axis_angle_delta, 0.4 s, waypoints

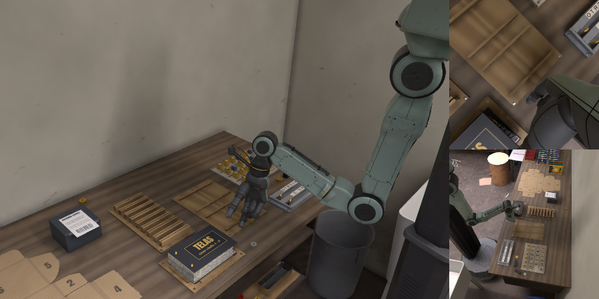R 382 285 84, -22 72 -66, 25 -62 -75, 77, tips 19 -10 148, 20 120 149, 8 53 90, -13 48 80. Base. Camera -426 928 899, 71 -51 -48, -57 -82 3

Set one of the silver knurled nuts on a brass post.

position: -0.7 -0.4 -0.3; rotation: 0.13 -0.12 0.98 19.7; gripper: 5.0; thumb: 0.0 1.9 0.1; index: 0.0 -2.0 -0.1; middle: 0.0 0.0 0.0; ring: 0.0 0.0 0.0
base: 0.0 0.0 0.0
